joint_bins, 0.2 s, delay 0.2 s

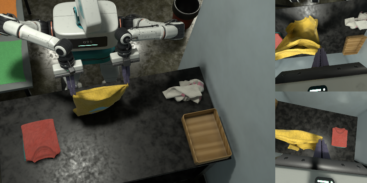R joints 154 24 -116 96 -52 80 53, 445 -90 333, 38 4 -92, 14 -99 1, 2. L joints 136 40 -87 106 111 -104 -103, 409 171 334, 39 6 -92, -15 99 0, 2. Torso joints 198. Base. Camera 1182 8 1882, -41 12 -90, 13 99 7

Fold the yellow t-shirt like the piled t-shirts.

128 125 129 117 118 120 121 0 133 123 125 118 113 130 121 0 128 128 128 128
